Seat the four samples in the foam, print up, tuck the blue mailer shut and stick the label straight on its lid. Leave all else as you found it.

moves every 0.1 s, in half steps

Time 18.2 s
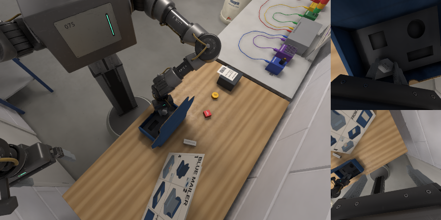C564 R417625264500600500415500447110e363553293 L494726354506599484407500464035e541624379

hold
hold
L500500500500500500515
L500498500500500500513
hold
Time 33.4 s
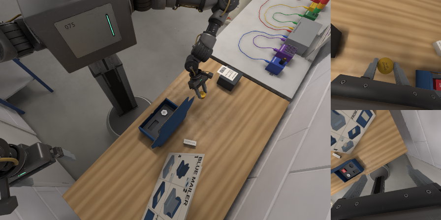C564 R417625264500600500415500447110e363553293 L549712377537585463430500429043e566617440

L400480461500496500500e472508315
L403482461e447500283
L406480455501496499500e413490266
L408482447501496499500e379472269
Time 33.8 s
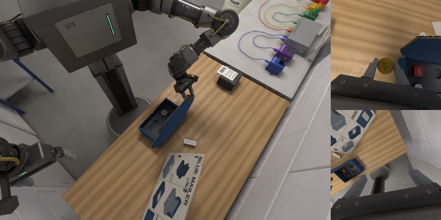C564 R417625264500600500415500447110e363553293 L530709369537585463431499428043e557618401

L406482433500496497500e353456285
L407486420500496497500e343438321
L410490403500494497500e344432362
L416496392e378450407
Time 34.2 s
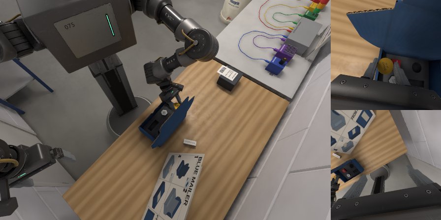C564 R417625263500600500415500447110e363553293 L511706353540585465434500425043e527607364

Re499500501 L417496385500496500500e407474443
Re497500503 L423506388500496503500e428500461
Re497498503 L437528405e439526473
L454550428499498501500e455552483
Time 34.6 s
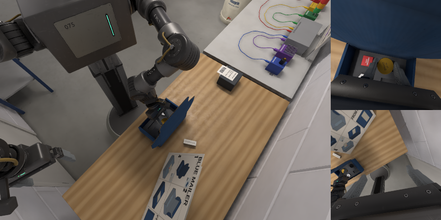C564 R417625264500600500415500447110e363553293 L497707332541585466436500423043e510606354

L473560459e475564494
L489554483e491558503
L499530499e499532504
L501510504e500512503
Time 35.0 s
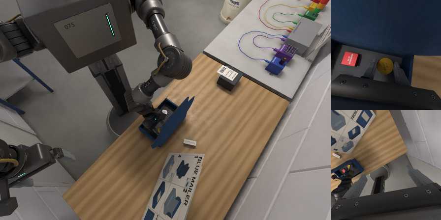C564 R417625264500600500415500447110e363553293 L492719324541585466436500423043e506617354

hold
hold
hold
hold
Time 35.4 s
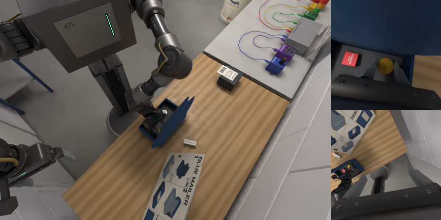C564 R417625264500600500415500447110e363553293 L492719324541585466436500423043e507617354

hold
L500498503
hold
hold
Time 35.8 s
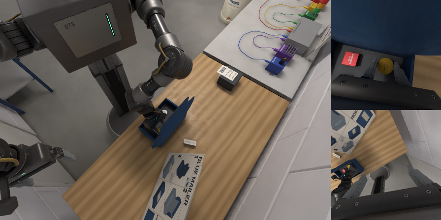C564 R417625264500600500415500447110e363553293 L492719324540585466436500423043e507617354

L501502501
L503508500
L501512501
L500512500
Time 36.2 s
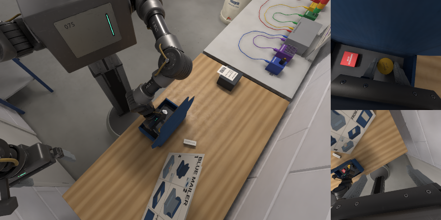C564 R417625264500600500415500447110e363553293 L493721324540585466436500423043e507618354

L499512501
L500514500
L500512500
L500508503
